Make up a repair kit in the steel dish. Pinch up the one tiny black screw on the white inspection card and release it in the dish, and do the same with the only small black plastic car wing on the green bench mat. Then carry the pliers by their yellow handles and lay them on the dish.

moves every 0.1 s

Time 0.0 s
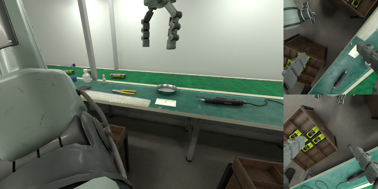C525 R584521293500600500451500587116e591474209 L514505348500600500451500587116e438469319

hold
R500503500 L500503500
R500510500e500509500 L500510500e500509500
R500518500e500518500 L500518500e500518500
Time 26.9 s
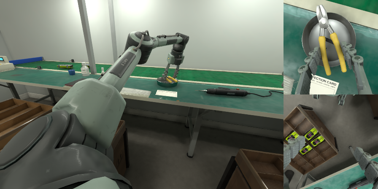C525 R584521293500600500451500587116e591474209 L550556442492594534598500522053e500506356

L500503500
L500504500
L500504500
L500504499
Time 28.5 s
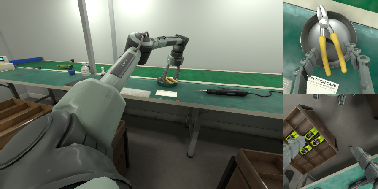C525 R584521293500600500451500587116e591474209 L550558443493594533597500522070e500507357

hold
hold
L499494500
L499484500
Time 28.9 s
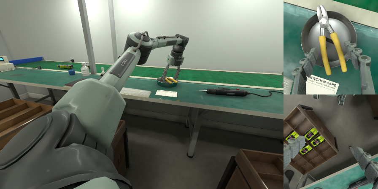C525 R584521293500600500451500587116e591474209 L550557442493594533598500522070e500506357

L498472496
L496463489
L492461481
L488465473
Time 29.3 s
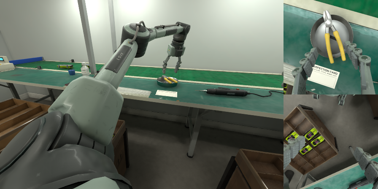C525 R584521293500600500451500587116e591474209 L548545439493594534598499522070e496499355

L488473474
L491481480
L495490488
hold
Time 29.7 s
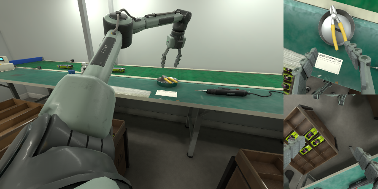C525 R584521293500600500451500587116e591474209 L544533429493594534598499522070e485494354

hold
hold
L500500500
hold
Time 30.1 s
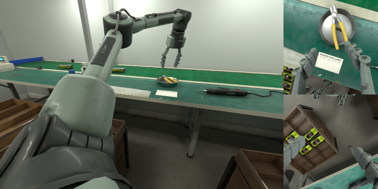C525 R584521293500600500451500587116e591474209 L544533429493594533598500522070e485494354

hold
hold
hold
hold
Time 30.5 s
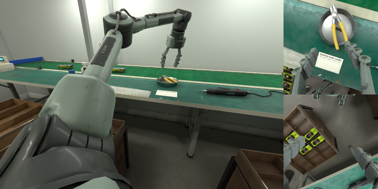C525 R584521293500600500451500587116e591474209 L544533429493594533598500522070e485494354

hold
hold
hold
hold
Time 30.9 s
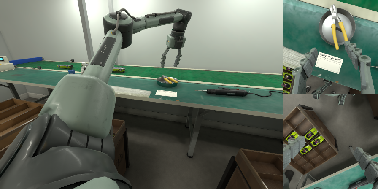C525 R584521293500600500451500587116e591474209 L544533429493594533598500522070e485494354

done
